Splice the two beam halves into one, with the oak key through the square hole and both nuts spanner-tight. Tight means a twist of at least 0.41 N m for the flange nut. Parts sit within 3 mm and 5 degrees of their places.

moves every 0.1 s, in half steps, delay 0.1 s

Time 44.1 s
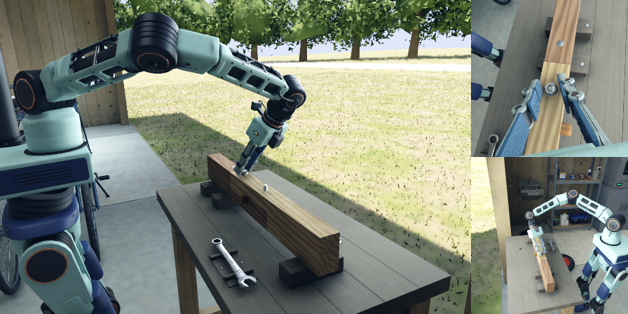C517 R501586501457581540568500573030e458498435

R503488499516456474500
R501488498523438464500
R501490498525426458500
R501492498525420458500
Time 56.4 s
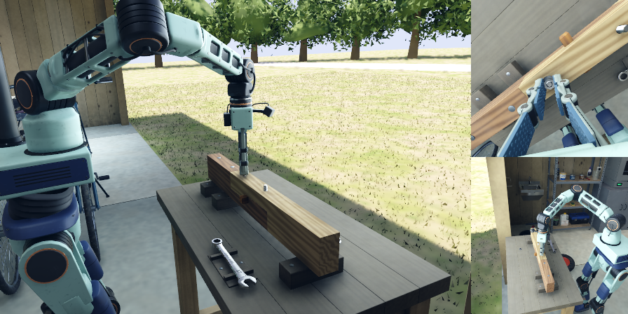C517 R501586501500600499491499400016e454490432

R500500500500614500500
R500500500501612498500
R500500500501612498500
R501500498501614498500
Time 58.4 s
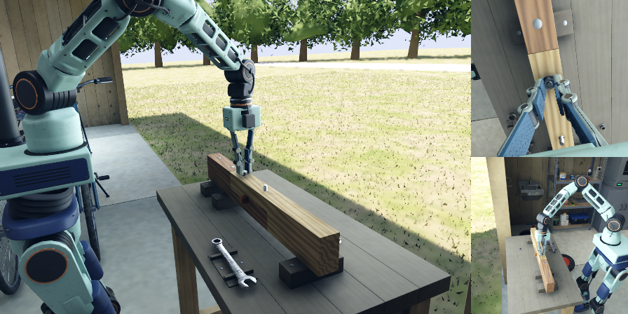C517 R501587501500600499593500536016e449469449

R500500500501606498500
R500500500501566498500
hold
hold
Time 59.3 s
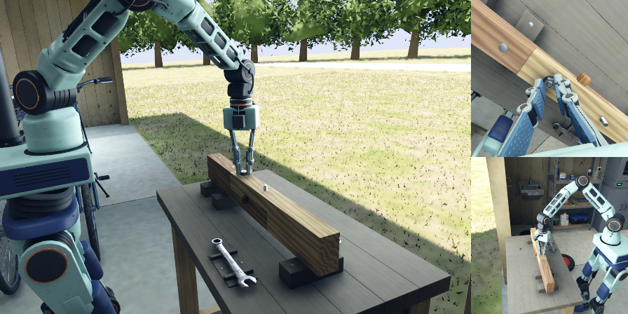C517 R501587501500600499598500478022e448466452

R500500500500434500500
R499500502500404500500
R500500500500390500500
R500500500499388502500
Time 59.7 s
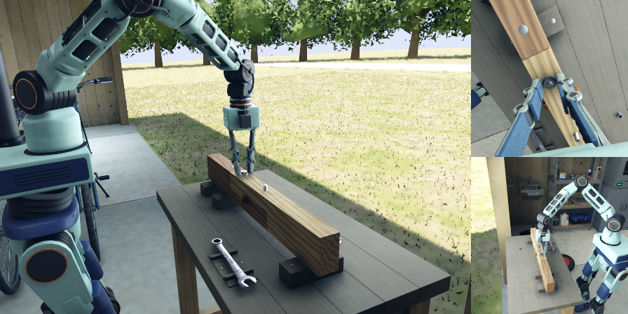C517 R501587501500600500594500533026e449470448

R500500500499386502500
R500500500500388500500
R500500500500388500500
R501500498498388499500
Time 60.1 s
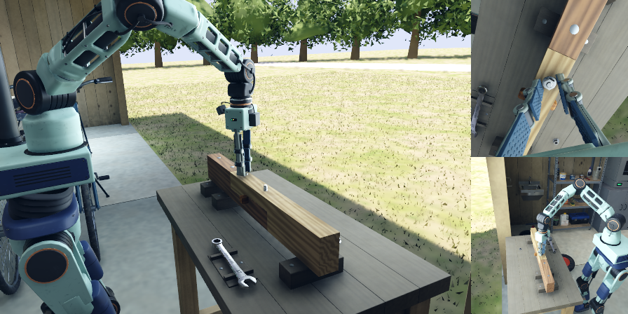C517 R501587501500600500537500593026e451476441

R500502500500386500500
R500502500499386502500
R500500500500388500500
R500500500500386500500
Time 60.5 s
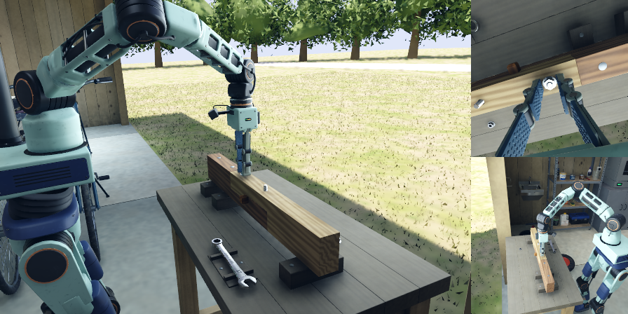C517 R501587501500600500455500589026e453483436

R500500500498388499500
R502500501498388499500
R500500500499388502500
R500500500499386502500
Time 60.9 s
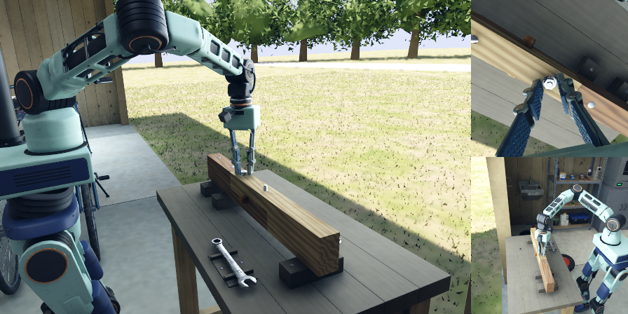C517 R501587501500600499403500525026e454489433

R500502500500386500500e501504498
R500502500500388500500
R500500500498388499500e501508496
R500500500500388500500e499496502
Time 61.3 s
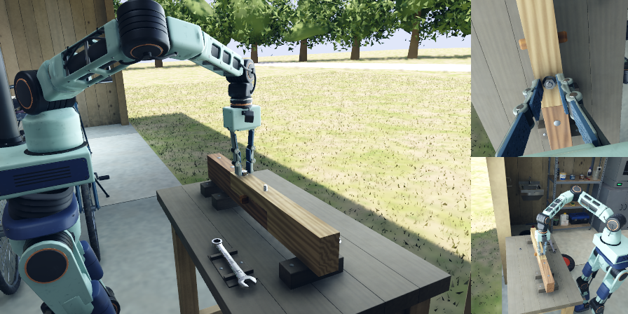C517 R501587501500600499418500443026e454492431

R499500502500388500500
R500498500500388500500e499496502
R499500497500388500500e499492504
R500500500500394500500
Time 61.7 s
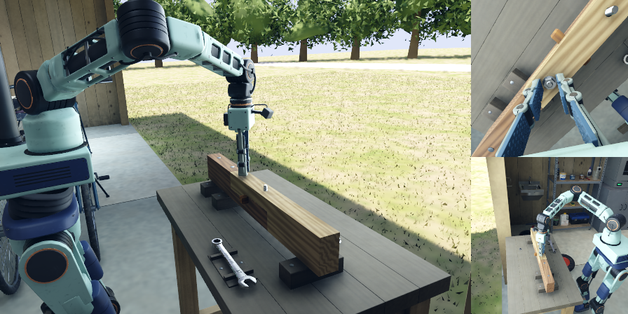C517 R501587501500600499488499401026e454492431

R500500500500436500500
R500500500500476500500
hold
hold
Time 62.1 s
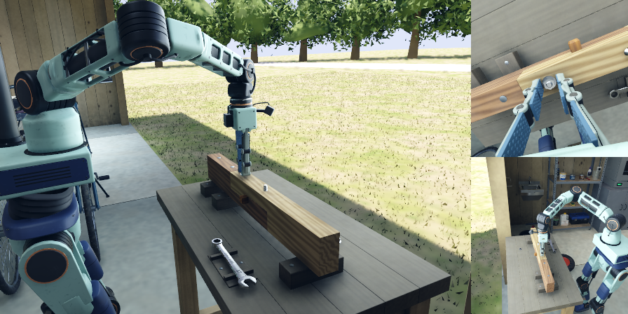C517 R501587501500600500528500404026e454493431

R500500500500502500474
hold
hold
hold
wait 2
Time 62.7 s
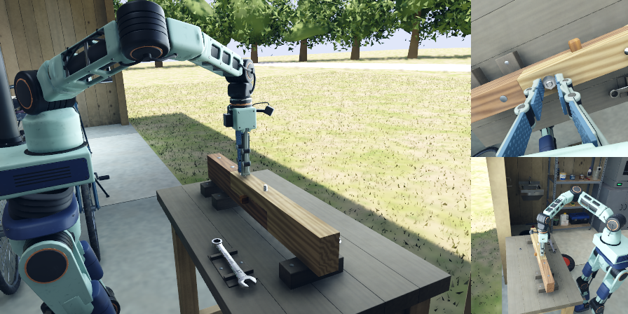C517 R501587501500600500528499404018e454493431

hold
hold
R500500500500502500500
R500500500500514500500
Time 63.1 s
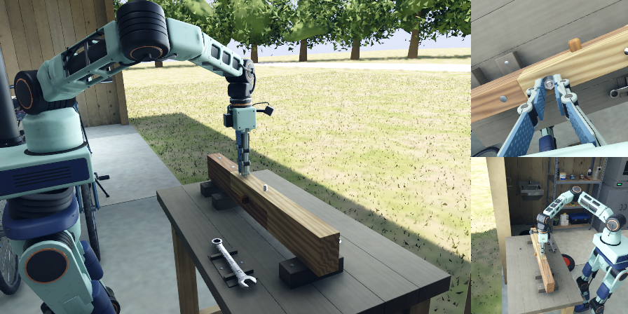C517 R501587501500600500527500404016e454493431

R500500500500532500500
R500500500500566500500
R500500500500596500500
R500500500500610500500
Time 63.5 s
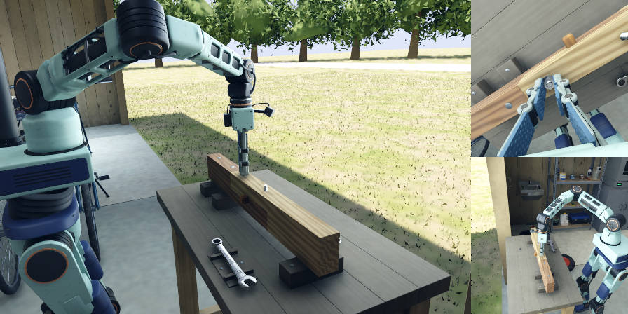C517 R501587501500600500500500400016e454491432

R502500501500612500500
R500500500500612500500
R500500500500614500500
R500500500500614500500
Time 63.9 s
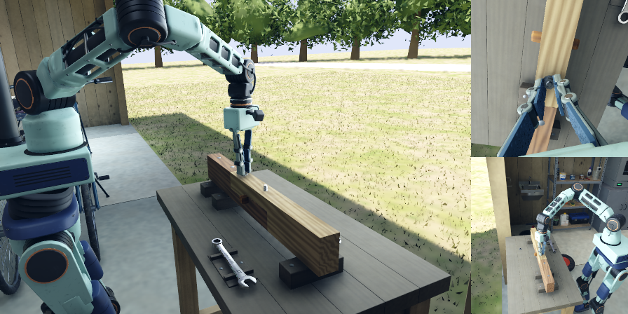C517 R501587501500600499426500432016e453485435

R500500500501614498500
R500500500500614500500
R500500500500612500500
R500500500500612500500
